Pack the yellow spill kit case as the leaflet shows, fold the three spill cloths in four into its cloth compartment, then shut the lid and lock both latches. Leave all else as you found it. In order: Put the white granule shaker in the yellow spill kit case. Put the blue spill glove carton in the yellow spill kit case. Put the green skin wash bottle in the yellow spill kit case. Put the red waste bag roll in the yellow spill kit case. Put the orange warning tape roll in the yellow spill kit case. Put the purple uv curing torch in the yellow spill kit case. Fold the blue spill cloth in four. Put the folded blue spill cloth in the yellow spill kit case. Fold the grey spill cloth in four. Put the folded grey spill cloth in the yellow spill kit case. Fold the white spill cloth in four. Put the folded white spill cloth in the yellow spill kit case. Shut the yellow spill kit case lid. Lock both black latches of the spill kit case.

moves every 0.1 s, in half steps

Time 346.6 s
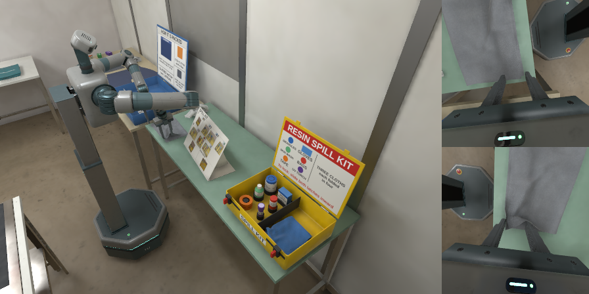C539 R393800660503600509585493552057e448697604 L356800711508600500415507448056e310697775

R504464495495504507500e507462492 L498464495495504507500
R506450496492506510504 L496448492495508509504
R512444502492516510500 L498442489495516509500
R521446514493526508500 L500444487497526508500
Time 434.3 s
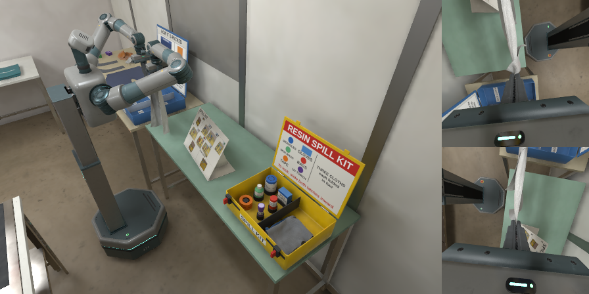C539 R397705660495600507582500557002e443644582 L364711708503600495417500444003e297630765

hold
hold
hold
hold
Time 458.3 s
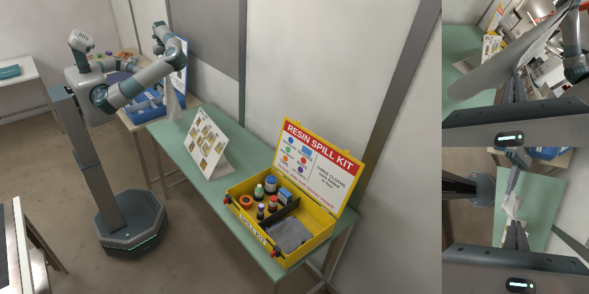C539 R411685675504600503582495557002e437633595 L392733685538513409452418468002e288709777

R498500495 L496498501508502496500
R496502494 L492496504513502494500
R494506492 L490494505518504489500e504466508
R493508489 L488492511524506485500
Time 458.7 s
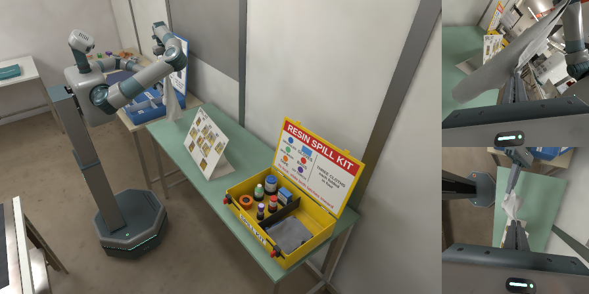C539 R410685675504600503582495557002e437633595 L391733686538518409448423463002e288706777

R492510487499500502500 L485492514530508481500
R490510486 L481492517535508478500
R490510486 L481490519538510477500
R490510486499500502500 L481490519539510478500
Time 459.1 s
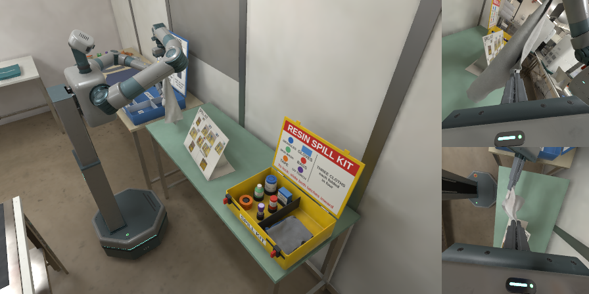C539 R409687673503600502582496557002e438634593 L389732689536530412438438453002e286698779

R490510486 L481490519539510478500
R491512484499500502500 L481490519539508478500
R491512484499502502500 L482490521538508477500
R491512484 L483488519538510477500
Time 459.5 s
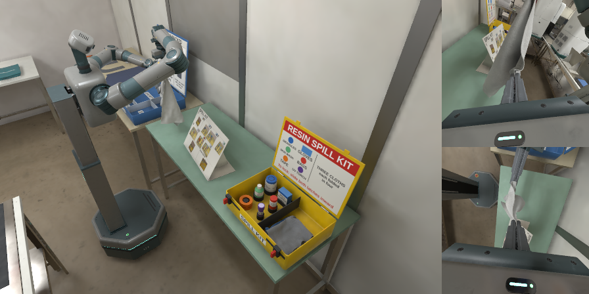C539 R408689671502600502583497556002e438635592 L386730693537544419429458444002e284689781

R490512486499500502500 L483490519538510477500
R490512486499500502500 L483488519539510478500e484446503
R490512486 L483486519539508478500e487444500
R490512486497500501500 L483484518539508478500e483442500
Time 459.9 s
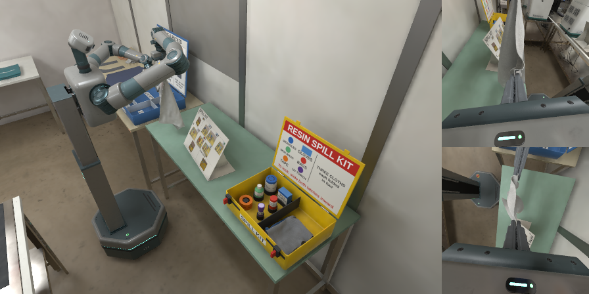C539 R406692669501600501583498556002e439636591 L383728697540557428421480441002e281680781

R490512486 L483484518537510479500e485450499
R488512485499500502500 L481480519537508485500
R486514485501500503500 L476478519537508496500
R485518482 L470472519539504509500
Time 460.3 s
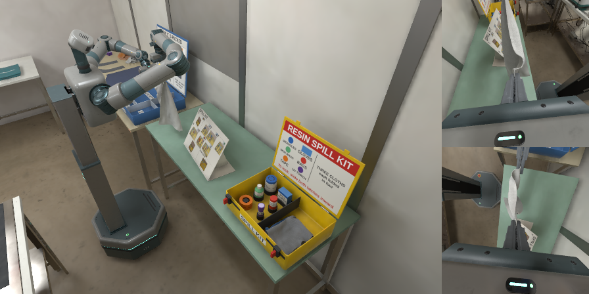C539 R404694667500600501583499556002e440637590 L380726700541568439418498443002e278671781

R486518480501500503500 L468468521538502518500
R486518480503500503500 L466462520538500524500
R484520480 L464460519538500526500
R483520481 L462458517540500526500
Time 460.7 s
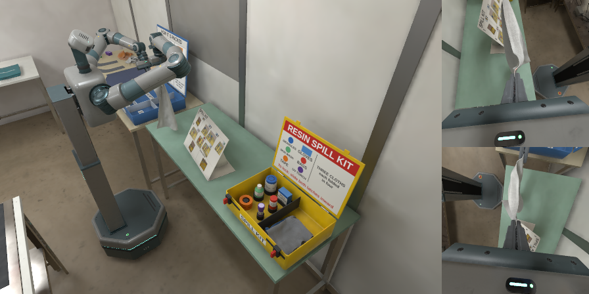C539 R402698664499600502583500556002e441639588 L374720704531584455418500443002e280658779

R483520481502500501500 L462456517540500526500
R483520481503500503500 L461454516540500526500e542408466
R483520481 L462454519538500526500e541410461
R486520480 L462454519538500526500e540412459
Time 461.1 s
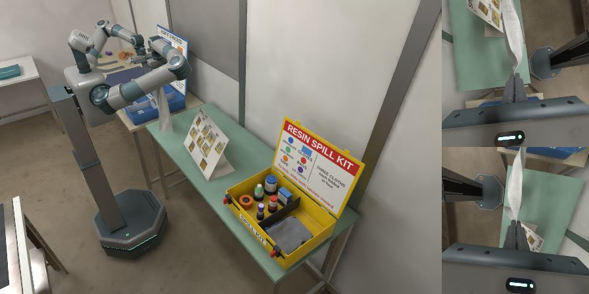C539 R400701662498600503583500556002e442641586 L368713707518595474418500443002e286643773

R485518482502500501500 L462454517536500525500e540420457
R486516485502500501500 L467458516533500522500e537432460
R487512487 L473464512528500518500e533446465
R491508490 L478474509519500513500e524462474
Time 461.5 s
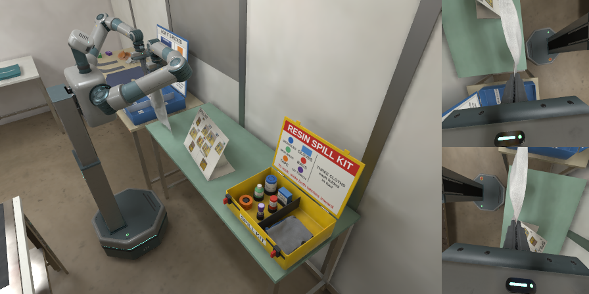C539 R398704660498600504582500557002e443642584 L363706710506599492418500443002e291631767

R492506493502500501500 L485482506512500508500
L490490503507500505500
hold
hold
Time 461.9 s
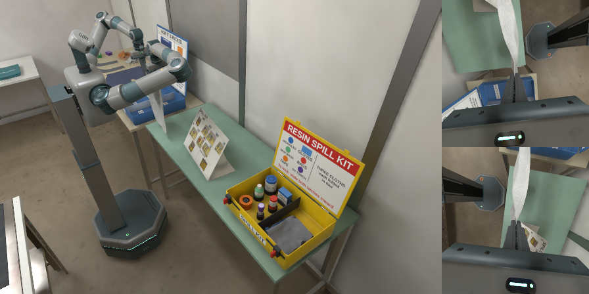C539 R397705659497600505582500557002e443643584 L362705710503600496418500443002e293627765

hold
hold
hold
hold
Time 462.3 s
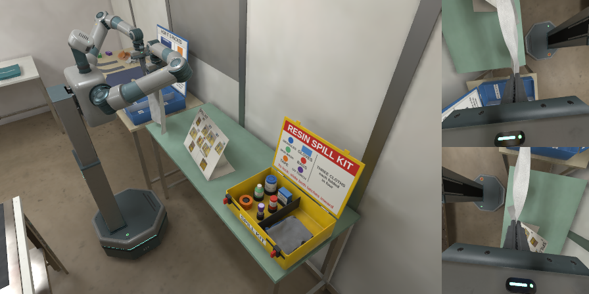C539 R397705659497600505582500557002e443643584 L362705710503600496418500443002e293627765

hold
hold
hold
hold
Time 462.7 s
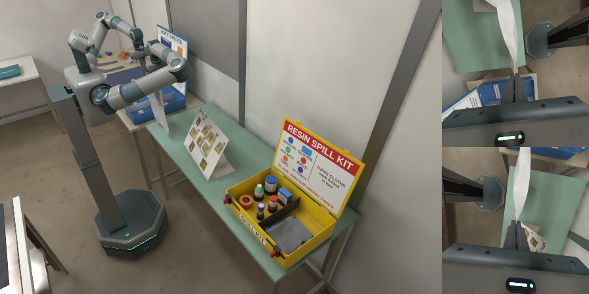C539 R397705659497600505582500557002e443643584 L362705710503600496418500443002e293627765

hold
L496498499
hold
hold
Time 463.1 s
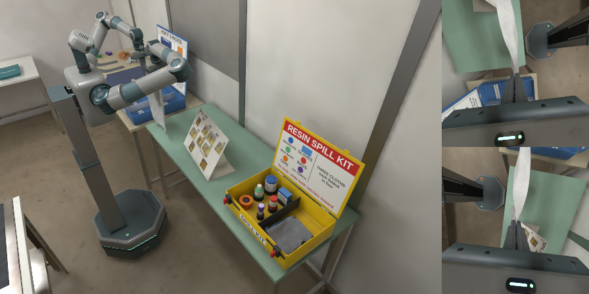C539 R397705659497600505582500557002e443643584 L362705711503600496418500443002e293627765

hold
hold
hold
hold
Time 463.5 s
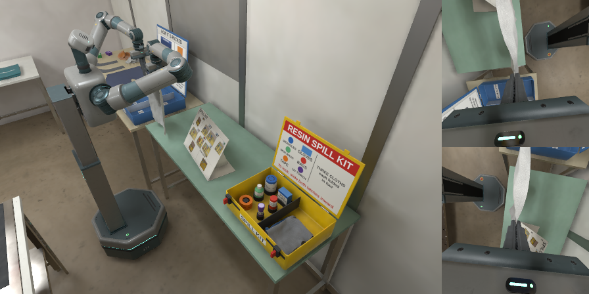C539 R397705659497600505582500557002e443643584 L362705711503600496418500443002e293627765

hold
hold
hold
R494500494499500502500 L495500496499500502500
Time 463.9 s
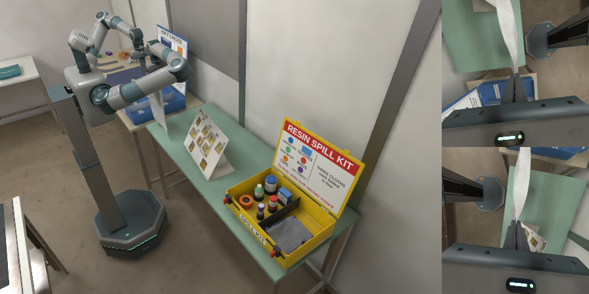C539 R397705659497600505582500557002e443643584 L362705711503600496418500443002e293627765

R489500490 L490502492499500504500
R480504485496500505500 L479504486496500505500
R470506477493502508500 L469506479495500509500
R458508469492502512500 L455508472492500512500
